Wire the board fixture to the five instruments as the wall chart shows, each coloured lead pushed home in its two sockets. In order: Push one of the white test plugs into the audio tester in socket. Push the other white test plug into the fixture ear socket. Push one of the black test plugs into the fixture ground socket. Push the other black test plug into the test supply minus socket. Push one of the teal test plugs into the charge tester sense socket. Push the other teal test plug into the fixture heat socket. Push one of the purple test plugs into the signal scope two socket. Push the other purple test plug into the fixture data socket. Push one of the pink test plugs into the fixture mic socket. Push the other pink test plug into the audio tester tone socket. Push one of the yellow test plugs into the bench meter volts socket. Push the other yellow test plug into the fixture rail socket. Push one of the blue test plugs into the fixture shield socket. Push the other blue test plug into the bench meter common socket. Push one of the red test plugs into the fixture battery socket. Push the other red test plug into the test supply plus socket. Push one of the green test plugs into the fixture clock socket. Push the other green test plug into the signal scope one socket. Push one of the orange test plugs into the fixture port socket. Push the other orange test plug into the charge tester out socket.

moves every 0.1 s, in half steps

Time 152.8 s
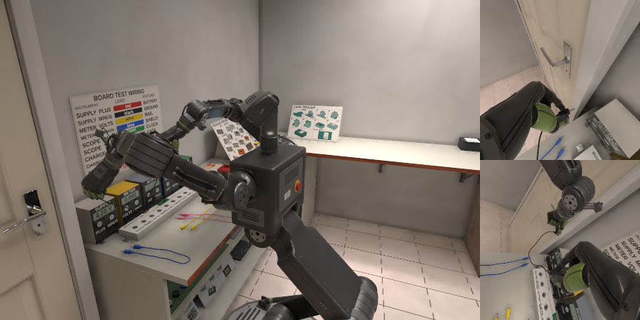C517 R428582514478598503413482454002t516534624i516556626m506545564r490543557l479541552e493550593 L376600481471587541556480581001t518465624i518444625m507455562r490457556l478458551e446546419

R486518501512486503500 L503510500505496496500
R473532497516476505500 L503520498508496494500
R464540499520470507500 L502526496510494493500
R460550500523468511500t500508498i501492497 L503530498511492492500
R458552501521466512500t500510497i502490496m500500499r499500499 L505532496511492492500
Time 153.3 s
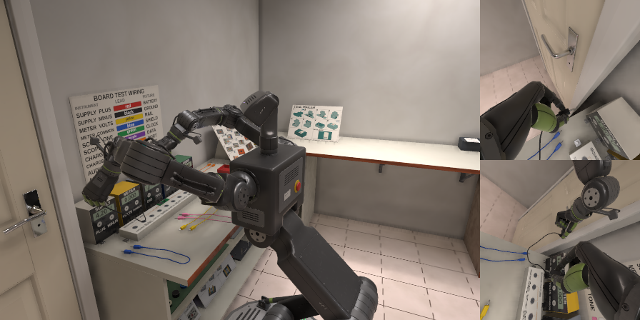C517 R418593514470594515429488431002t516534624i516556625m506545564r490543557l479541552e487556591 L376608480474585547550470581001t518465624i518444625m507455562r490457556l478458551e444549417

R458556501519466513500t500512497i502488496l500501499 L505534496513492491500
R457558502517466517500t501513496i502487496e478540497 L505536496513492491500
R457562502516466518500t501515495i502486495 L504538495512492489500
R460562502515466521500t502516494i503484493 L504538495512492489500
R462564503514468522500 L505540496513492488500
